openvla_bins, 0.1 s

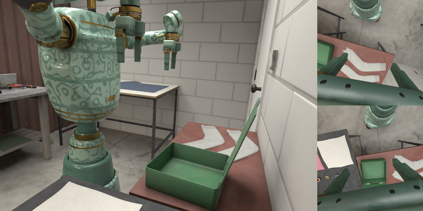R -94 -154 679, -5 97 25, 32 -22 92, 110. L 55 -187 1005, -5 97 24, 31 -22 92, 110. Base. Camera 1201, 4 -97 -24

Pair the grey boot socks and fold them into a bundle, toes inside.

128 128 128 128 128 128 255 128 128 128 128 128 128 255 138 142 125
